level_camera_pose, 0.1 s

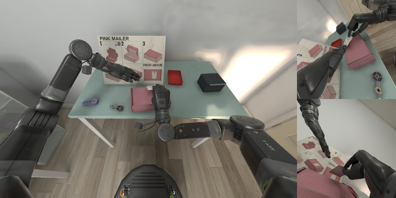R 28 360 361, -12 38 92, 2 -92 38, 0, tips 15 41 124, 16 53 125, 6 44 68, -10 41 61, -21 40 55. L -147 365 397, 3 100 1, -96 3 -28, 28, tips 56 -104 74, 26 -141 101, 4 -153 102, -18 -145 98, -40 -123 85. Base. Head 0 42. Camera 1269, 0 77 63, 100 0 0
R507590340488538592502408538000t500500500i500500500m500500500r500500500l500500500 L463591349503600501404503472028t500500500i500500500m500500500r500500500l500500500 B500500500 E500500

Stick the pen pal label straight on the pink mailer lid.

R507591340488538592502408538000t501503499i501497499m500500501 Li500497496
